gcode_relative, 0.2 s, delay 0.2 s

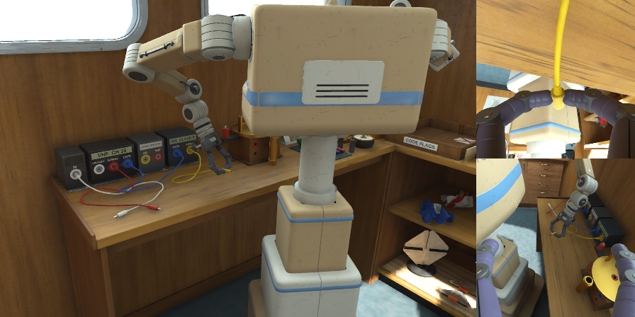R 319 -118 451, -26 86 -44, 93 34 11, 126, tips 0 -74 146, 0 74 147. L 225 243 62, -29 -42 -86, 82 -57 0, 8, tips 0 15 129, 0 -10 130. Base. Camera -967 343 562, 93 -11 -35, -11 -99 2

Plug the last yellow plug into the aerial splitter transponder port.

T2 G91 G1 X7.7 Y8.2 Z5.3 A-0.1 B0.2 C8.1 S0.0
